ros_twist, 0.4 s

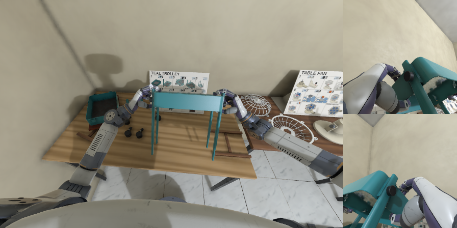R 540 -167 309, 28 94 -21, 61 -1 80, 53, tips 17 13 124, 24 81 125, 7 81 125, -10 43 56, -22 42 51. L 542 106 311, 28 -94 -21, -60 0 -80, 53, tips 16 -13 125, 24 -80 126, 6 -80 126, -10 -43 56, -22 -42 51. Base. Head 5 49. Camera 128 6 678, 65 5 -76, 8 -100 0

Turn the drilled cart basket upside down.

right_twist: {linear: {x: -0.023, y: 0.005, z: 0.015}, angular: {x: 0.00, y: -0.70, z: -0.01}}
right_gripper: {position: 0.038}
right_thumb: {thumb_x: -0.003, thumb_y: -0.001, thumb_z: 0.002}
right_index: {index_x: 0.000, index_y: 0.000, index_z: 0.000}
right_middle: {middle_x: 0.000, middle_y: 0.000, middle_z: 0.000}
right_ring: {ring_x: 0.000, ring_y: 0.000, ring_z: 0.000}
right_little: {little_x: 0.000, little_y: 0.000, little_z: 0.000}
left_twist: {linear: {x: -0.025, y: 0.005, z: 0.015}, angular: {x: -0.01, y: -0.69, z: -0.01}}
left_gripper: {position: 0.038}
left_thumb: {thumb_x: 0.000, thumb_y: 0.000, thumb_z: 0.000}
left_index: {index_x: 0.000, index_y: 0.000, index_z: 0.000}
left_middle: {middle_x: 0.000, middle_y: 0.000, middle_z: 0.000}
left_ring: {ring_x: 0.000, ring_y: 0.000, ring_z: 0.000}
left_little: {little_x: 0.000, little_y: 0.000, little_z: 0.000}
cmd_vel: {linear: {x: 0.000, y: 0.000}, angular: {z: 0.000}}
head: {pan: 0.00, tilt: 0.00}
